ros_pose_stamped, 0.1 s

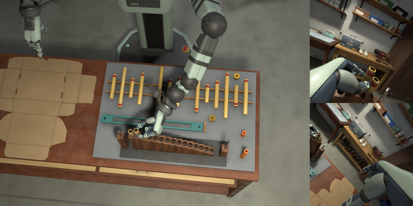R 488 -278 534, 0 0 -100, 100 0 0, 60, tips 13 -11 103, 13 88 104, 5 37 63, -9 34 56. L 693 42 254, 33 -91 -27, -94 -34 1, 5, tips 13 -28 104, 13 -53 105, 6 -38 53, -9 -36 47. Base. Camera 1064 211 1664, -33 -8 -94, -10 99 -5
right_pose: {position: {x: 0.4885, y: -0.2782, z: 0.5342}, orientation: {x: -0.707, y: -0.707, z: 0.001, w: 0.001}}
right_gripper: {position: 0.0603}
right_thumb: {thumb_x: 0.0127, thumb_y: -0.0106, thumb_z: 0.1032}
right_index: {index_x: 0.0128, index_y: 0.0876, index_z: 0.1043}
right_middle: {middle_x: 0.0051, middle_y: 0.0370, middle_z: 0.0625}
right_ring: {ring_x: -0.0086, ring_y: 0.0336, ring_z: 0.0559}
left_pose: {position: {x: 0.6927, y: 0.0415, z: 0.2544}, orientation: {x: 0.654, y: -0.455, z: 0.494, w: 0.349}}
left_gripper: {position: 0.0051}
left_thumb: {thumb_x: 0.0129, thumb_y: -0.0276, thumb_z: 0.1044}
left_index: {index_x: 0.0134, index_y: -0.0529, index_z: 0.1053}
left_middle: {middle_x: 0.0056, middle_y: -0.0378, middle_z: 0.0525}
left_ring: {ring_x: -0.0086, ring_y: -0.0355, ring_z: 0.0467}
base: {forward: 0.0000, left: 0.0000, turn_left: 0.000}

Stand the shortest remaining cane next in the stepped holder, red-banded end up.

right_pose: {position: {x: 0.4886, y: -0.2782, z: 0.5341}, orientation: {x: -0.707, y: -0.707, z: 0.001, w: 0.001}}
right_gripper: {position: 0.0600}
right_thumb: {thumb_x: 0.0125, thumb_y: -0.0103, thumb_z: 0.1033}
right_index: {index_x: 0.0127, index_y: 0.0890, index_z: 0.1042}
right_middle: {middle_x: 0.0051, middle_y: 0.0369, middle_z: 0.0624}
right_ring: {ring_x: -0.0086, ring_y: 0.0336, ring_z: 0.0558}
left_pose: {position: {x: 0.6927, y: 0.0417, z: 0.2518}, orientation: {x: 0.654, y: -0.455, z: 0.494, w: 0.349}}
left_gripper: {position: 0.0000}
left_thumb: {thumb_x: 0.0138, thumb_y: -0.0371, thumb_z: 0.1016}
left_index: {index_x: 0.0148, index_y: -0.0429, index_z: 0.1023}
left_middle: {middle_x: 0.0056, middle_y: -0.0373, middle_z: 0.0532}
left_ring: {ring_x: -0.0086, ring_y: -0.0360, ring_z: 0.0466}
base: {forward: -0.0001, left: 0.0002, turn_left: 0.000}
